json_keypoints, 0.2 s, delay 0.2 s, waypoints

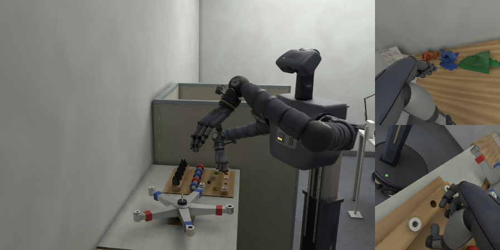R 53 -602 826, 1 0 -100, 26 97 0, 19, tips 17 23 106, 17 71 107, 6 43 74, -10 40 66, -21 40 59. L 546 95 1280, 0 0 -100, -100 0 0, 96, tips 15 12 123, 21 -106 124, 4 -106 125, -13 -107 122, -28 -104 102. Base. Camera 1134 1150 1672, -42 -87 -26, -90 43 0
{"right": {"points": [51.7, -602.3, 946.1, 47.4, -620.9, 826.0, 57.7, -583.0, 826.2], "thumb": [16.9, 23.0, 106.3], "index": [16.7, 71.3, 107.5], "middle": [6.4, 43.3, 74.1], "ring": [-9.8, 39.9, 66.0], "little": [-21.2, 39.5, 59.1]}, "left": {"points": [545.9, 95.0, 1399.7, 487.8, 95.0, 1279.8, 603.8, 95.0, 1279.7], "thumb": [15.1, 12.0, 123.1], "index": [21.1, -105.7, 124.2], "middle": [4.0, -106.2, 125.3], "ring": [-12.5, -106.9, 121.5], "little": [-28.1, -104.4, 102.2]}, "base": [0.0, 0.0, 0.000]}

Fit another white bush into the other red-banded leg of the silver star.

{"right": {"points": [33.4, -613.0, 931.9, 29.0, -632.2, 811.9, 37.4, -592.8, 812.0], "index": [16.4, 71.2, 107.5], "middle": [6.4, 43.3, 74.2], "ring": [-9.8, 39.9, 65.9], "little": [-20.9, 39.6, 59.2]}, "left": {"points": [545.9, 95.6, 1399.6, 487.9, 95.6, 1279.7, 603.9, 95.6, 1279.6]}, "base": [0.1, 0.0, 0.000]}
